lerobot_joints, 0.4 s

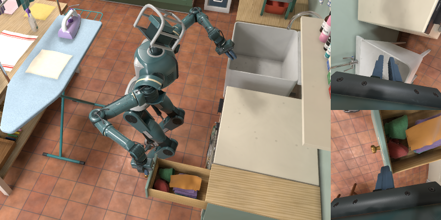R joints 99 142 -97 115 -93 82 -116, 122 -588 871, 19 -1 -98, 98 0 19, 0. L joints 93 69 -78 131 63 -78 -29, 475 252 1029, 70 -3 -72, -72 2 -70, 14. Torso joints 334. Base. Camera 399 -1351 2458, -14 60 -79, 97 23 0
{"right_j1.pos": 99.1, "right_j2.pos": 141.7, "right_j3.pos": -97.4, "right_j4.pos": 115.2, "right_j5.pos": -92.7, "right_j6.pos": 81.6, "right_j7.pos": -116.5, "right_grip.pos": 0, "left_j1.pos": 93.4, "left_j2.pos": 69.1, "left_j3.pos": -78.4, "left_j4.pos": 130.9, "left_j5.pos": 62.6, "left_j6.pos": -77.7, "left_j7.pos": -28.5, "left_grip.pos": 12, "t1.pos": 334.2, "forward.pos": 0.0, "left.pos": 0.0, "turn_left.pos": 0.0}

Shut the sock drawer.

{"right_j1.pos": 100.2, "right_j2.pos": 143.0, "right_j3.pos": -103.7, "right_j4.pos": 113.7, "right_j5.pos": -96.5, "right_j6.pos": 77.9, "right_j7.pos": -118.7, "right_grip.pos": 0, "left_j1.pos": 93.2, "left_j2.pos": 69.2, "left_j3.pos": -78.5, "left_j4.pos": 131.0, "left_j5.pos": 62.3, "left_j6.pos": -77.5, "left_j7.pos": -28.4, "left_grip.pos": 12, "t1.pos": 336.3, "forward.pos": 0.1, "left.pos": 0.0, "turn_left.pos": 0.0}
